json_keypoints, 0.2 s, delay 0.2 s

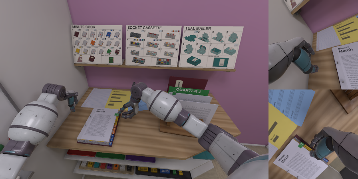R 724 -235 108, 36 74 -57, -21 -54 -82, 15, tips 21 41 153, 34 75 154, 9 76 154. L 896 64 157, 6 -2 -100, -98 20 -6, 52, tips 21 -22 153, 30 -94 154, 6 -94 154. Base. Head -26 34. Camera 125 -39 734, 75 -36 -56, -44 -90 0
{"right": {"points": [681.2, -323.3, 176.6, 727.7, -225.6, 121.9, 720.5, -244.2, 93.6], "thumb": [21.1, 40.8, 152.9], "index": [33.8, 75.4, 154.4], "middle": [8.8, 76.4, 153.9]}, "left": {"points": [889.3, 66.5, 277.1, 860.9, 71.5, 155.2, 931.1, 57.4, 159.4], "thumb": [21.4, -22.1, 153.2], "index": [29.7, -94.0, 154.3], "middle": [5.5, -94.5, 154.0]}, "base": [0.0, 0.0, 0.000], "head": [-0.452, 0.593]}

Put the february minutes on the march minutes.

{"right": {"points": [689.9, -391.6, 250.5, 709.4, -301.1, 172.2, 711.0, -327.3, 150.0], "thumb": [21.2, 40.5, 152.8], "index": [33.8, 75.1, 154.1], "middle": [8.8, 76.1, 153.9]}, "left": {"points": [889.6, 66.3, 276.6, 861.0, 71.4, 154.7, 931.5, 57.2, 158.8], "thumb": [21.2, -22.1, 153.1], "index": [29.6, -94.0, 154.3], "middle": [5.8, -94.1, 154.5]}, "base": [-0.1, 0.0, 0.000]}
